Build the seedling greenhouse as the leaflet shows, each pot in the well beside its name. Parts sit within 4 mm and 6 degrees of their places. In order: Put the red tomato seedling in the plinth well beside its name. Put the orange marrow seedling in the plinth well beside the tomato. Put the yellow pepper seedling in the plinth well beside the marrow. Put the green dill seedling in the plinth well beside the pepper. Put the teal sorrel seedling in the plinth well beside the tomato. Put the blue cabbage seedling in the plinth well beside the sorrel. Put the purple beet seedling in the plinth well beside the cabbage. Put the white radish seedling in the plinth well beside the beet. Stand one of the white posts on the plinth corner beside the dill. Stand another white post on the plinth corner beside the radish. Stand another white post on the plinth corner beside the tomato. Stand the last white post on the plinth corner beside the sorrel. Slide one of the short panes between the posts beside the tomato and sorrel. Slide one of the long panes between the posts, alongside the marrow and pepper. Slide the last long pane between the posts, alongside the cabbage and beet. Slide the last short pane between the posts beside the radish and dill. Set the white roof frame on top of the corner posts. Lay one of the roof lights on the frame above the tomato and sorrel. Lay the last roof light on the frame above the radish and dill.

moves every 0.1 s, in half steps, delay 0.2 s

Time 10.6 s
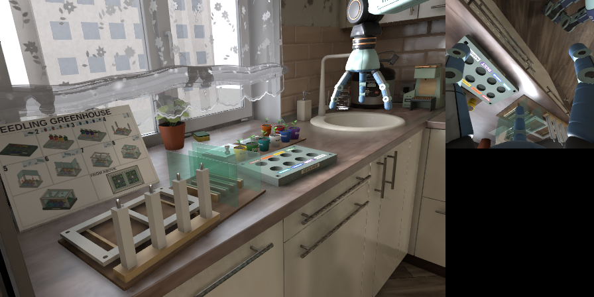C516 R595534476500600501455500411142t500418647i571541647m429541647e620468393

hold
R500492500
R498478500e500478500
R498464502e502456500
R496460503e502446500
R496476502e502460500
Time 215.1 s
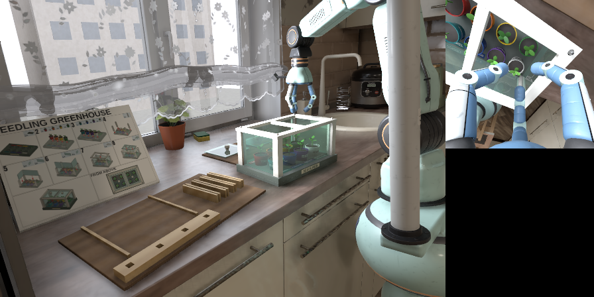C516 R564545535497600499580504561039t500473647i524513647m476514647e602459461

hold
hold
hold
R472498513t500499500
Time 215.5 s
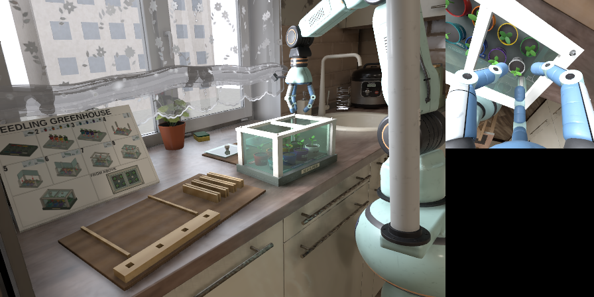C516 R564545535497600499580503561039t500473647i524513647m476514647e602459461

R442498529
R420502543502500500500
R408504547
R405508549502500500500
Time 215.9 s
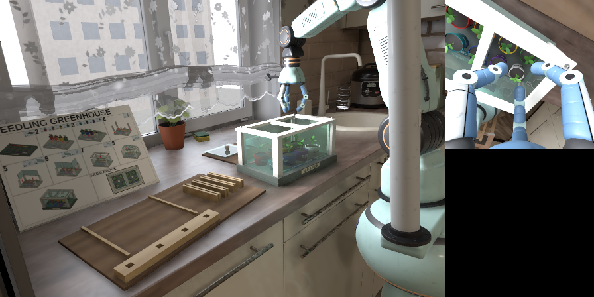C516 R555545539497600499580503561039t500472647i524513647m476514647e599461465

R407514549504500500500
R408524547
R410532546
R416546544504500502500
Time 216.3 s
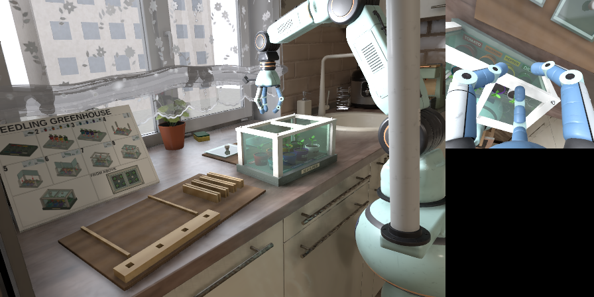C516 R535547549498600501580502560039t500472647i524513647m476514647e587468478

R418556543
R420560543
R420562543
R423566541504500500500
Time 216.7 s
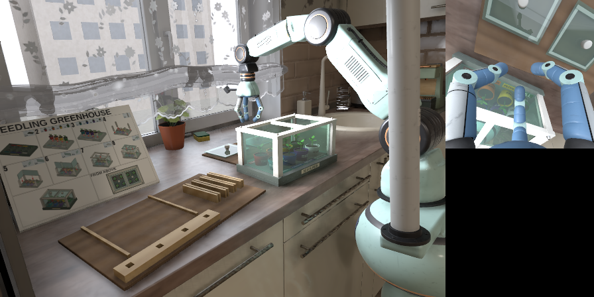C516 R516557558497600502580501560039t500472647i524513647m476514647e574480490

R425564539
R438556533
R455542525
R476522513
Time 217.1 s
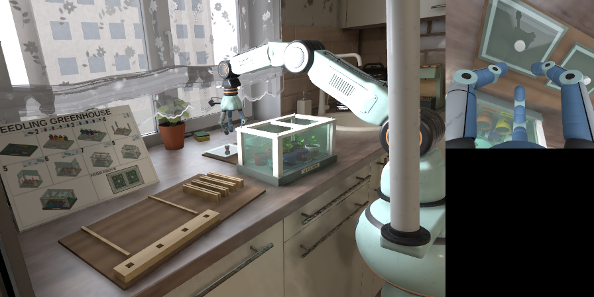C516 R500570567498600503580500560039t500472647i524513647m476514647e561500501

R493508505502500502500
hold
hold
R498516500
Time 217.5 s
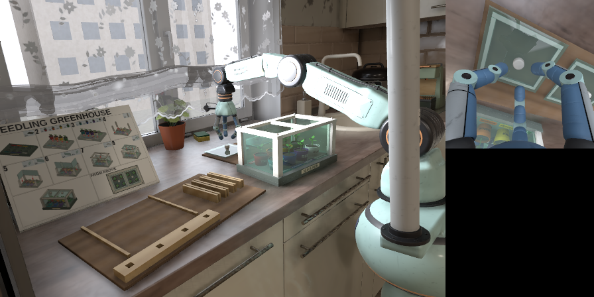C516 R495575569497600503580500560039t500472647i524513647m476514647e556510504

R496534500
R496542500
R498538500
R500534500
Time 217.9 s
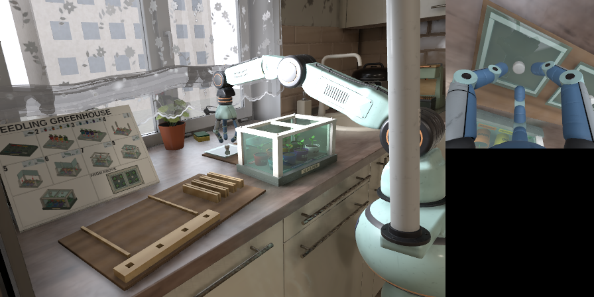C516 R495579569497600503580501560039t500472647i524513647m476514647e556511504

R502526500
R502514500
R500504500
hold
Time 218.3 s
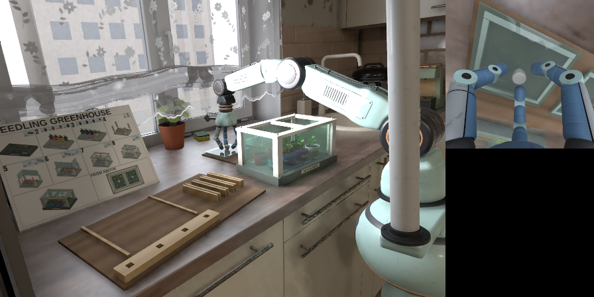C516 R495586569497600503580501560039t500472647i524513647m476514647e556512505

hold
Rt500507500i495497500m505497500
Rt500511500i491495500
Rt500506500i495498500m505497500
Rt500505500i495497500m505497500
Rt500502499i498499499m502499499
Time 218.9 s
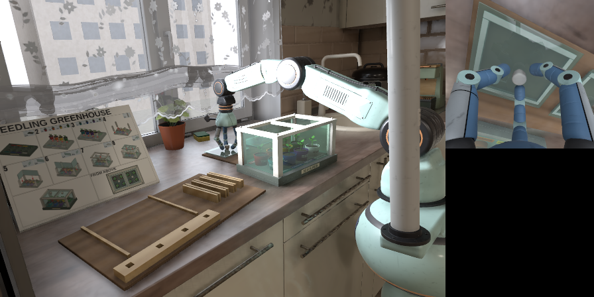C516 R495586569497600504580501560030t500478647i520511647m479512647e556512505

Rt500509496i490494495m509495495
R500498500t500516492i481489489m518489489
R500486500t500520490i476486485m523486485
R500470500t500520489i476486483m524486484
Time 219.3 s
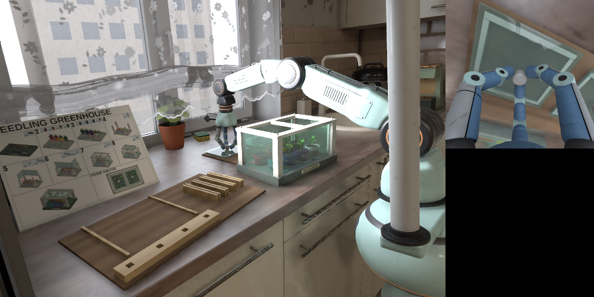C516 R495586569497600504580501560019t500483646i515509646m484509646e556512505

R502452496500498500500t500519490i477487485m524487485
R505438491500494500500t500517491i479487486m522488487
R513420479500486500500i480488487m521488487
R520410470500480498500t500515492i481489488m519489488
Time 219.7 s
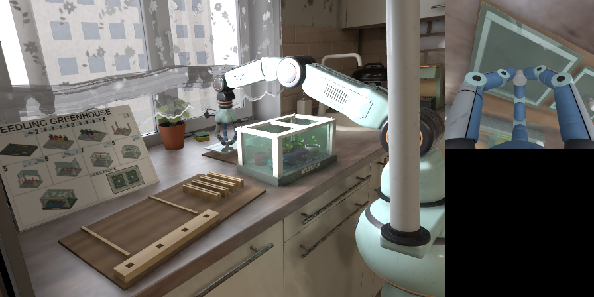C516 R495580569497600504579501561015t500485645i513508645m485508645e556511504

R524404465500476498500i482489489m518489489
R527404461500474500500t500514493i483490490m518490490
R527408459498472500500m517490490
R528412455498470498500t500513493
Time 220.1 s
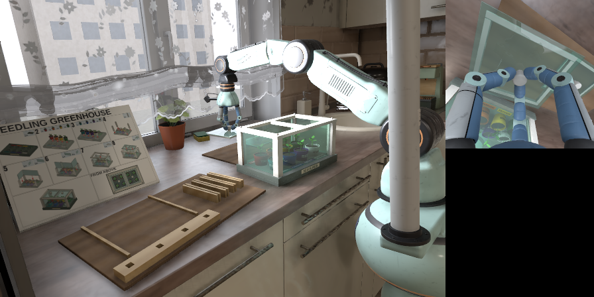C516 R499561563496600504570500571015t500485645i513508645m485509645e561498498

R530426453498468498500i484491490
R534438448498464498500t500513494i484491491m516491491
R537458446498464498500
R535474446500464498500
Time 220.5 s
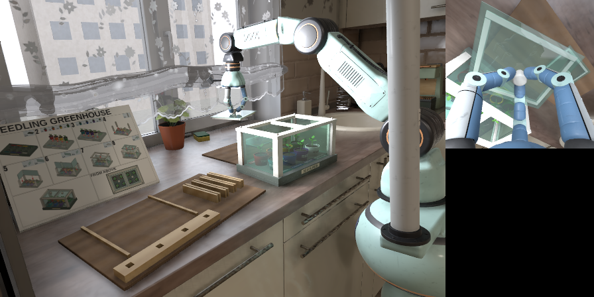C516 R505543554496600503552500585016t500485645i513508645m485509645e568485490

R534488448500464498500t500512494i485491491m515491491
R534492448498464500500t500511494i486492492m514492492
R536496448498464500500t500510495i487492493m513492493
R536498448498464500500i487493493m513493493
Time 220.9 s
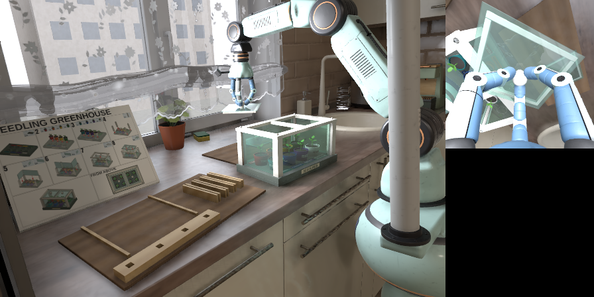C516 R513537542497600502527499596016t500485646i513508645m485509645e576473480

R534498448498466498500
R534498448498466498500i488493493
R534498448498464500500
R535498446498464500500
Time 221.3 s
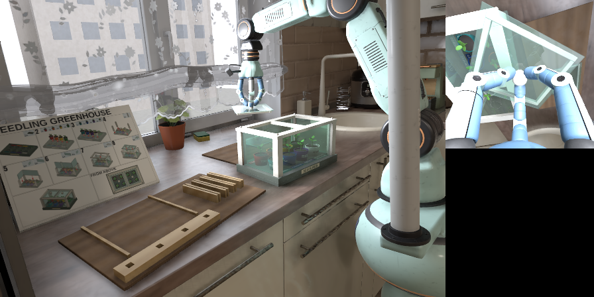C516 R521536530496600501500499600016t500485646i513508645m485509645e585466471

R534500448500466500500
R534502448500464500500
R534508448498464500500
R534518450498466500500
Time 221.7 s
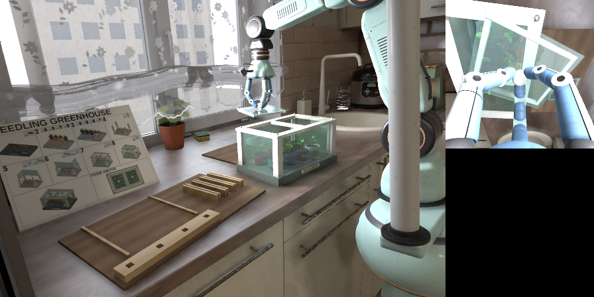C516 R528536519496600500473499596016t500485646i513508645m485509645e594461462

R525530463498476500500
R515536478498484500500
R507526491
hold
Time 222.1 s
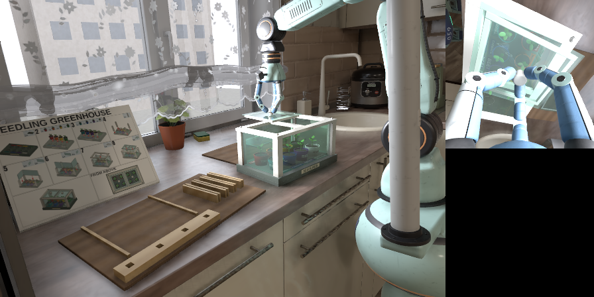C516 R535541509496600498451500587016t500485646i513508645m485509645e601458455

hold
hold
R500508498500498500500
R500518498
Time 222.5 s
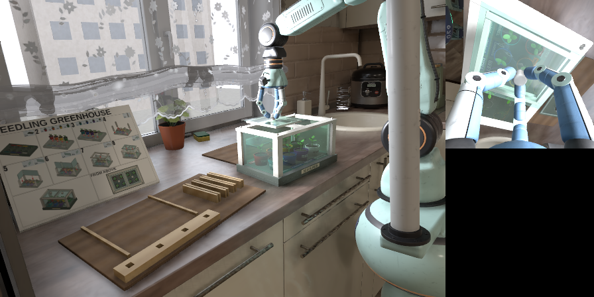C516 R536544507497600498448500586016t500485646i513508645m485509645e601458454

R500516498500498498500
R500508498
hold
hold
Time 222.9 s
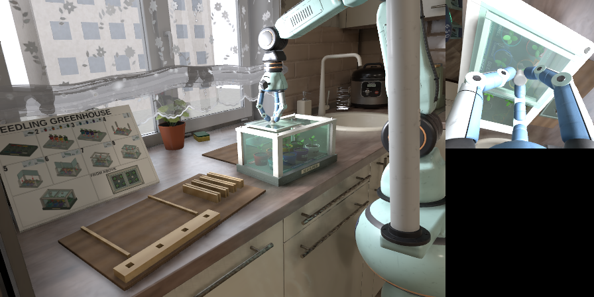C516 R536547507497600498447501585016t500485646i513508645m485509645e601458455

R502504500500500502500
R502508502
R500508502
R500508500
R500508500
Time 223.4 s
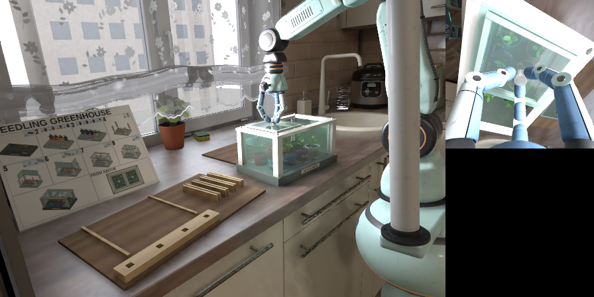C516 R537548507497600498447500585016t500485646i513508645m485509645e600458455

R500508500
hold
hold
Rt500508496i490495495m509494495
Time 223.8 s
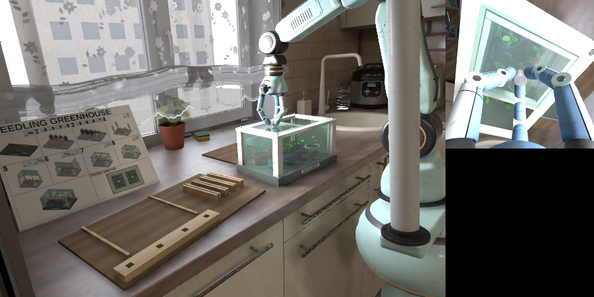C516 R536550507497600498447500585016t500485646i513508645m485509645e600459455

R500502500t500503499i497498499m503498499
Rt500499500i501500500m499500500
Rt500497500i503501500m498501500
Rt500495500i504502500m496502500
Rt500489500i509506500m491505500
Rm492505501
Ri506504501m495503501
R500498500t500498501
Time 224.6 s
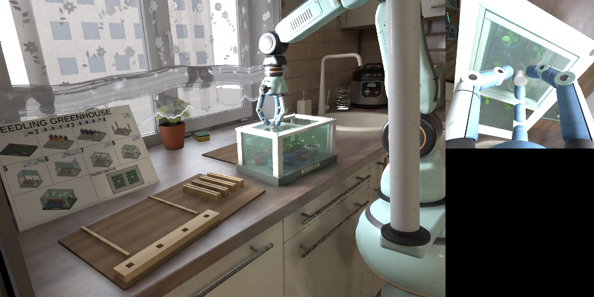C516 R536550507497600498447500585028t500478646i518510646m481511646e600459455

R500482500
R500464502
R498452514502496500500
R498450534502490500500
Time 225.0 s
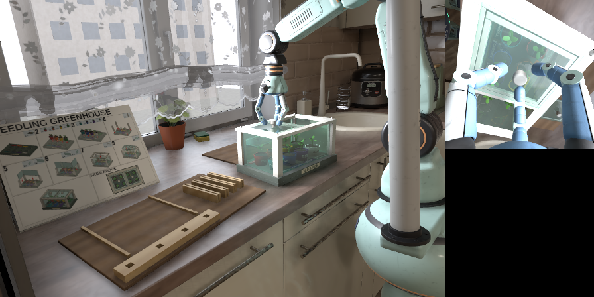C516 R536548507497600498447500585040t500472647i524514647m475514646e600458455

R496468566502482500500
R495490594504474500500
R493508606504472500500
R494514604506472501500
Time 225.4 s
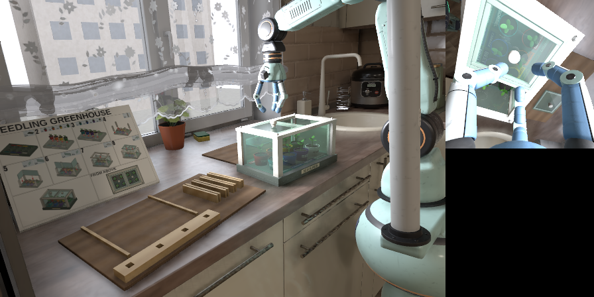C516 R536539515496600499441499581040t500472647i524514647m475514646e599459457

R496520602506472501500
R496522602506472501500
R494528602506472499500
R494534600506472499500
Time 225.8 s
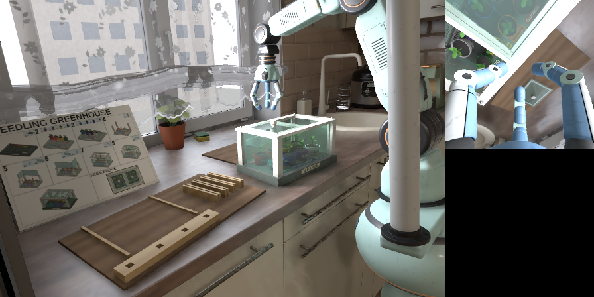C516 R535541537496600501425497566040t500472647i524514647m475514646e590464471

R495540596506474501500
R495546594506476501500
R495554592508476501500
R495556590508476501500
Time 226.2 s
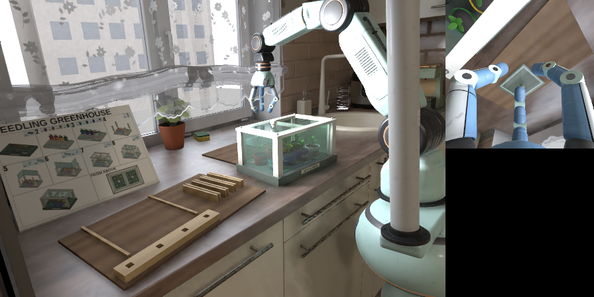C516 R533548559496600503413495549040t500472647i524514647m475514646e583474486

R495558588506476499500
R495560588506476499500
R493562588506476499500
R494562582506478501500
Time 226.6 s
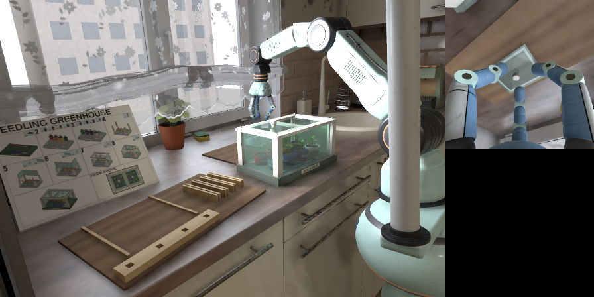C516 R532559579496600506406494533040t500472647i524514647m475514647e578487501

R496556568504482500500
R496542550504486500500
R497524526504492500500
hold
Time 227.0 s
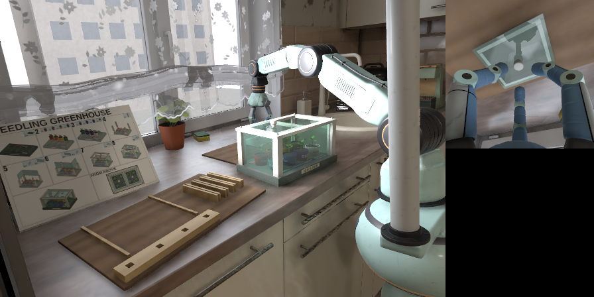C516 R531572596495600507402494517040t500472647i524514647m475514647e575507515

hold
hold
hold
R496526500
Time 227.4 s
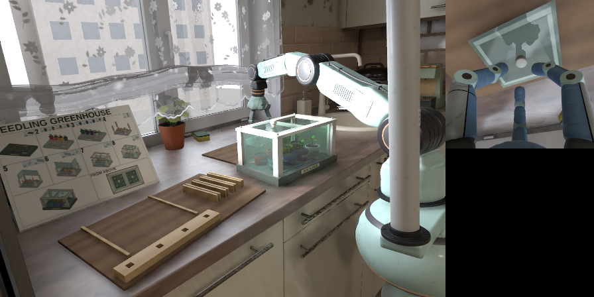C516 R531575599495599509401494513040t500472647i524514647m475514647e574511517

R494550497
R494552497
R498542498
R500526498
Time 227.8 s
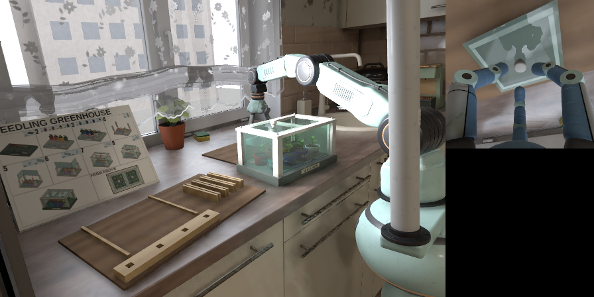C516 R530580599495599509401494513040t500472647i524514647m475514647e574512517

R500508500
hold
hold
Rt500507500i495497500m505497500
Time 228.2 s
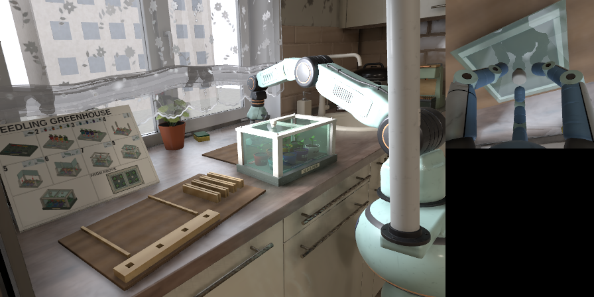C516 R530586599495599509401494513040t500472647i524514647m475514647e573513518

Rt500504499i497498499m503498499
Rt500513495i485491493m515491493
Rt500505500i496497500m504498500
Rt500502501
Rt500499500i500500501m500500501
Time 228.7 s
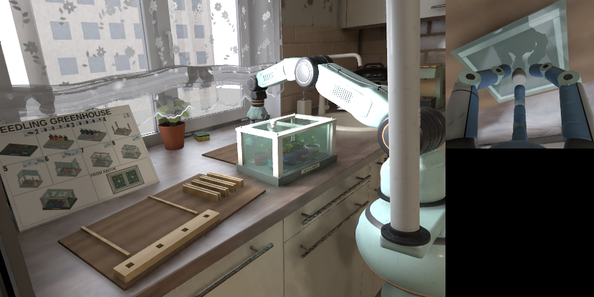C516 R530586599495599509401494513027t500479645i519511645m481511645e573513518

Rt500514493i482490490m517490490
Rt500525486i470483478m529483479
Rt500526485i470482476m530483477
hold
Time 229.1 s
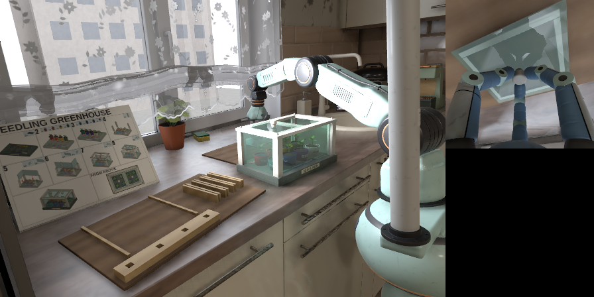C516 R530586599495599509401494513016t500484644i513508644m486508644e573513518

R500498500
R500484500
R500466500m528483478
R503448494500496500500
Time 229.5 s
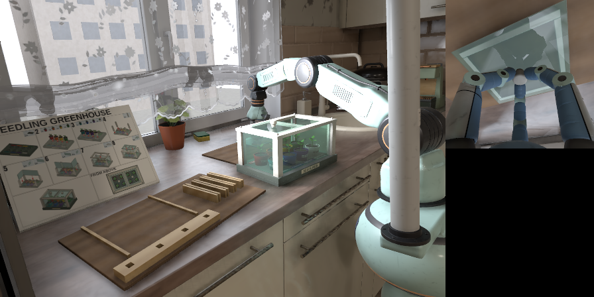C516 R530586599495599509401494513015t500485644i513508644m487508644e573513518

R508430485500492498500
R514414471500484498500
R519404460498476500500
R522400454498472500500
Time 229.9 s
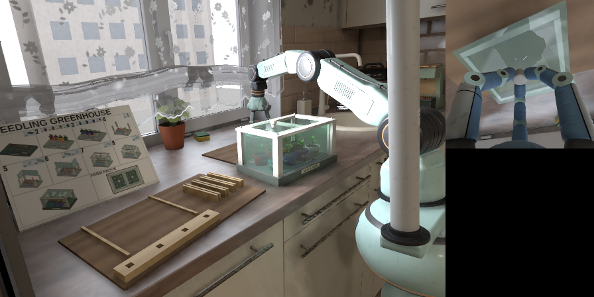C516 R531573597495599509401495509015t500485644i513508644m487508644e574508516

R524400451498470498500
R527406445498468498500
R529414441498466498500
R532426437498462498500
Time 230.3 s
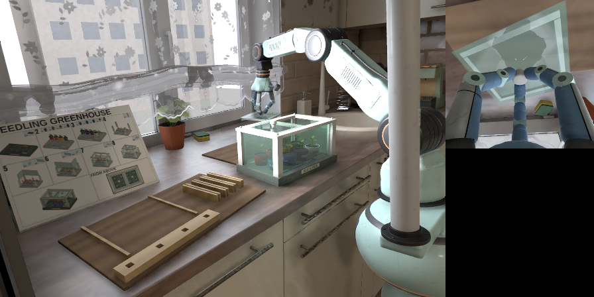C516 R536552587494600507401495487015t500485644i513508644m487508644e579492507

R530446437498462500500
R530468437498462500500
R530486437498462500500
R532494435498460500500
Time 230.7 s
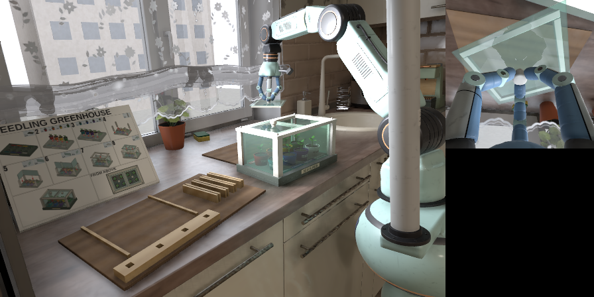C516 R543538573493600505408495461015t500485644i513508644m487508644e586478494

R532496437498462500500
R530496435498462500500
R530498437498462500500m528484479
R530498435500462500500
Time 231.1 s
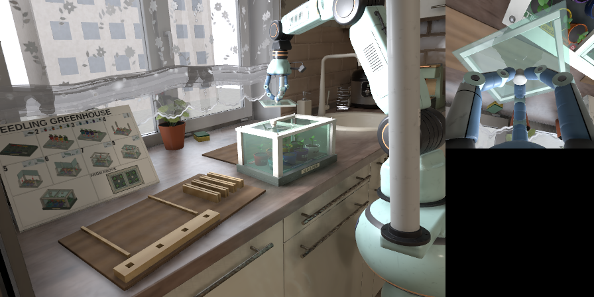C516 R550537559492600503424495436015t500485644i513508644m487508644e592468482

R530498437500462500500
R532498435498462500500
R532500437498462500500
R530506437500462502500
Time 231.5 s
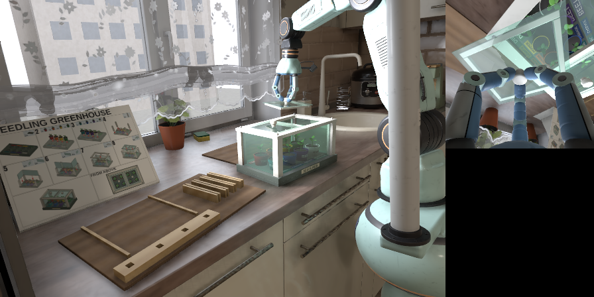C516 R556537545491600500446495416015t500485644i513508644m487508644e598462469

R527516441500464502500
R522530452500472500500
R516538470498482500500
R507524489
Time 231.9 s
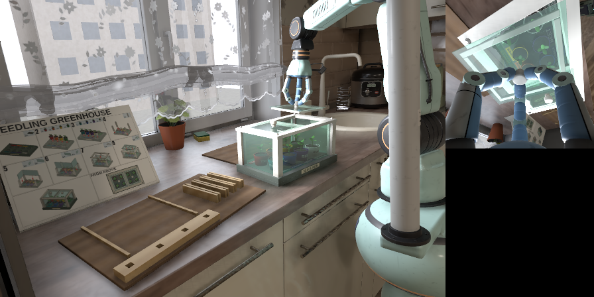C516 R563540531490599498471495405015t500485644i513508644m487508644e604458457

R502508498
R500500500500500500500
hold
R500500500
